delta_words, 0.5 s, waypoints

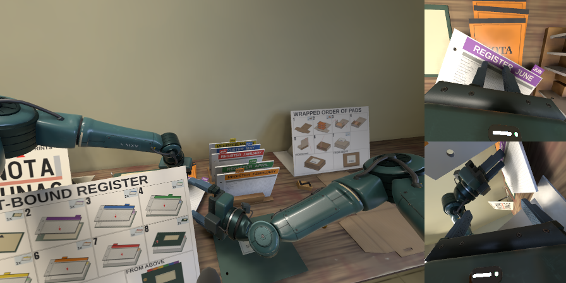R -56 369 265, -81 13 57, -2 97 -25, 108. L -130 443 413, 1 97 25, 100 1 -5, 33. Base. Camera 492, 0 54 84, 100 0 0

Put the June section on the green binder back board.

R left 9 down 10 tipaway 0 L down 3 away 1 tipaway 0 open 1 B500500500
